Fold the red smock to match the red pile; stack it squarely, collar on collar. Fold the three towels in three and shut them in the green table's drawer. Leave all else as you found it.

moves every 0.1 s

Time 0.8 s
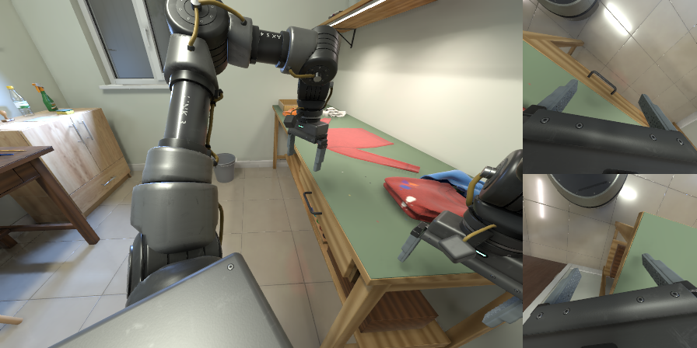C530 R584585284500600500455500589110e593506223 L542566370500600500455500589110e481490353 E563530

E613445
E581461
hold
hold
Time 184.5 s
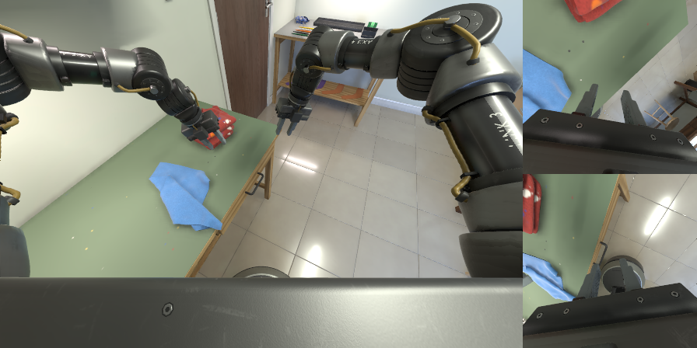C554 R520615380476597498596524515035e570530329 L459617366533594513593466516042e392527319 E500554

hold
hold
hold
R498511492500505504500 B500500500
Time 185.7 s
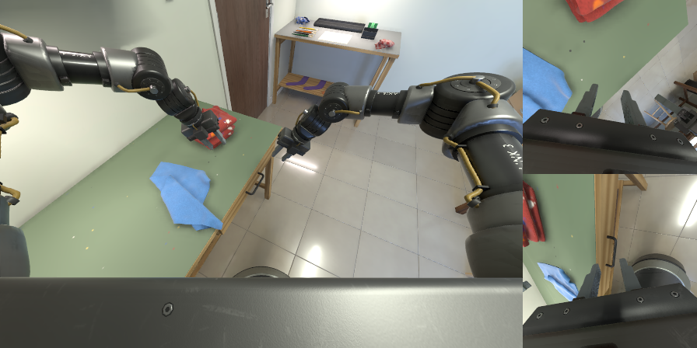C554 R515634365453588511587548487035e597553326 L459617367533594513592466516042e393527320 E500554

R495528479501513511500
R494527481501513511500e520534487
R492527483501512511500
R490528487501509509500
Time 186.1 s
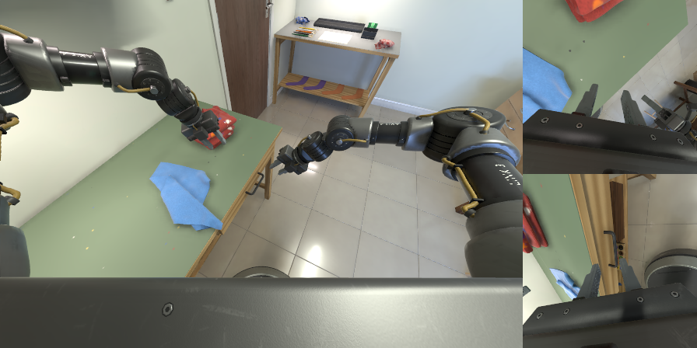C554 R513645358444580521576560473035e605566321 L459617367533594513592466516042e393527320 E500554

R489527492502506507500
R487527496503504506500
R486526499503503506500
R485526499503503506500
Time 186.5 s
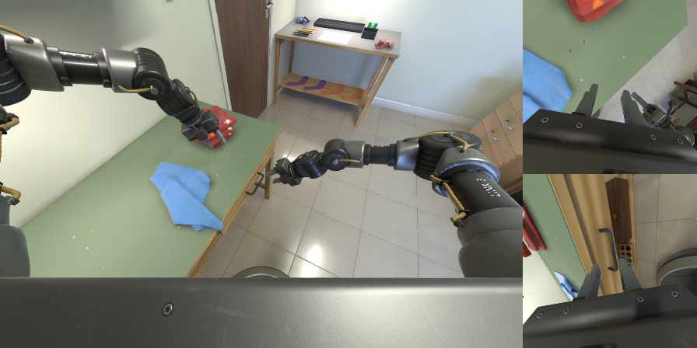C554 R508656355439574527568567470035e605579318 L459617367533594513593466516042e393527320 E500554

R485526500503503506500
R486527500503503506500
R487525500503503506500
R491516499
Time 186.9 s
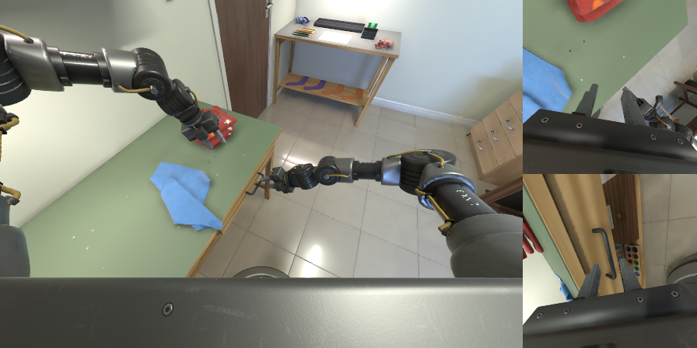C554 R502666356434568532561573470035e601590315 L459617367533594513593466516042e393527320 E500554

hold
hold
hold
hold
R495505503
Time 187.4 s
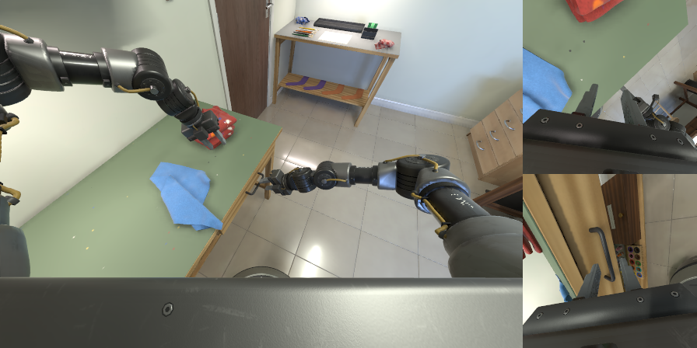C554 R501668355434567533560574470035e601592314 L459617367533594513593466516042e393527320 E500554

R490510505
R486513506
R487513507e482507504
R487513507e482507504
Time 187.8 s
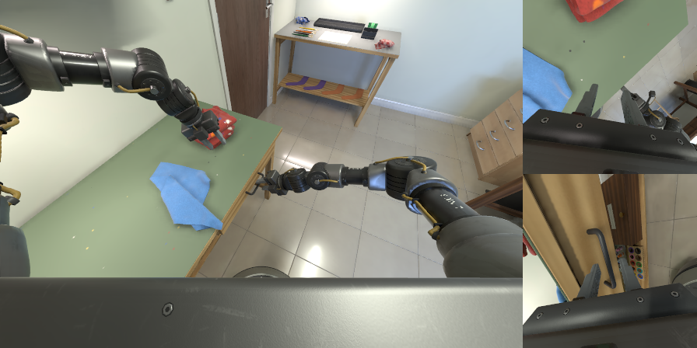C554 R497672358433567533560574470035e595595315 L459617367533594513593466516042e393527320 E500554

R488513506e483507503
R492508503
R496503501
hold
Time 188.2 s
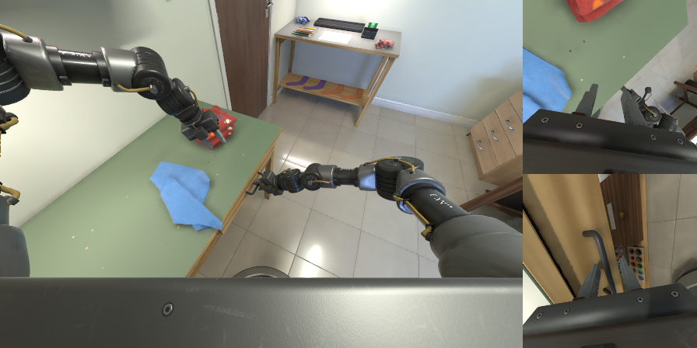C554 R493675359434567533560574470035e590597316 L459616367533594513592466516042e393527320 E500554

R500499500500500500465
hold
hold
hold
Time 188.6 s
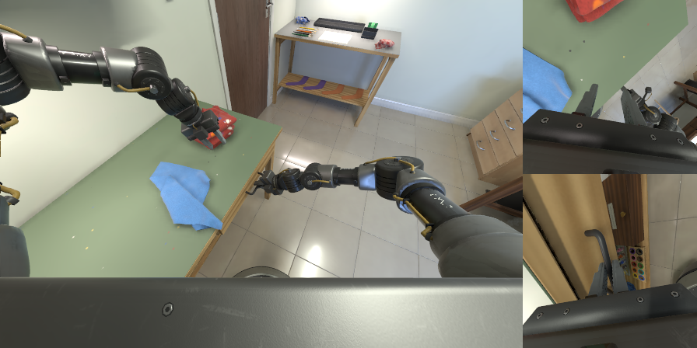C554 R493675360433567533560574470010e590597316 L459616367533594513592466516042e393527320 E500554

hold
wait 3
R505503498
R509502496
R511503495
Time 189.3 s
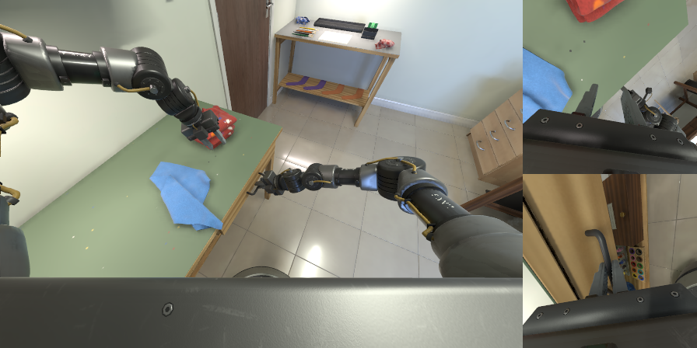C554 R495675359433567533560574471010e591596316 L459616367533594513592465516042e393527320 E500554

R512503494
R516503493
R520503490
R523502489
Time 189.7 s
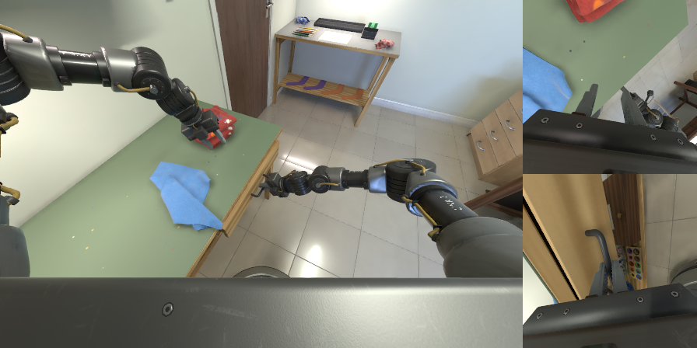C554 R500675356433567533560574471010e597596314 L459616367533594513592465516042e393527320 E500554

R524502489
R524502489
R523502489
R523502489
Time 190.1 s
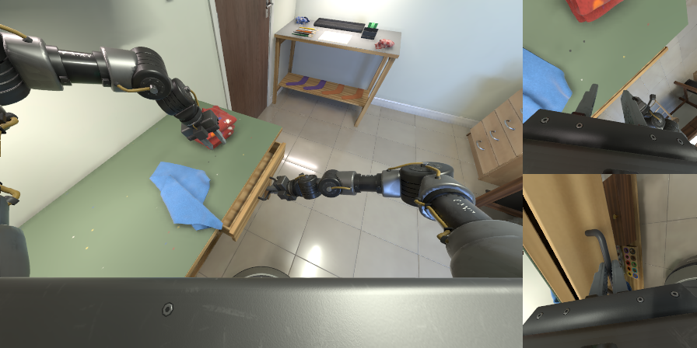C554 R508675352433567533560574471010e604596311 L459616367533594513592465516042e393527320 E500554

R524502489
R524502489e519495491
R524502489e518494491
R524502489e518495490
